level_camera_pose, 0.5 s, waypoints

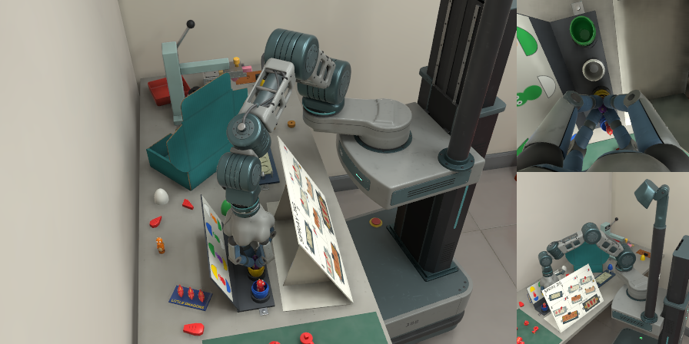R -49 960 774, 7 100 0, 65 -5 -76, 10, tips 0 -14 157, 15 0 157, 0 15 157, -15 0 157. Base. Camera 1026, -3 67 74, 100 4 0
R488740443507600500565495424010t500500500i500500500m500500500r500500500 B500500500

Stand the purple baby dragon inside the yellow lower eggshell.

R488743443507600499565495424000t500508496i490501495m500487493r511501494
